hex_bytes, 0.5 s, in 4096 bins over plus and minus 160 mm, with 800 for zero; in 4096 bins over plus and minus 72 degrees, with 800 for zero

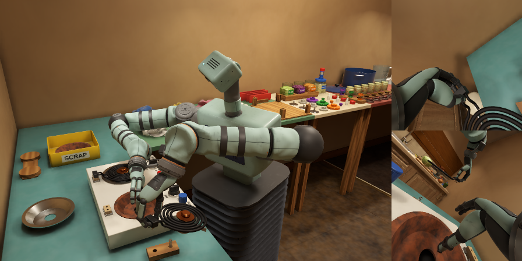R -183 563 796, 2 83 -56, 3 -56 -83, 76, tips 12 -5 105, 20 83 106, 5 84 106. L -98 451 566, 0 100 0, 68 0 73, 13, tips 12 -29 105, 21 -54 105, 5 -55 105. Base. Camera 663, 0 37 93, 100 -1 0

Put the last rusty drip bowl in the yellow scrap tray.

7F374F9F58008008000EC800800800800800800800800800800800800800800800FFF800800800800800800800800800800800800
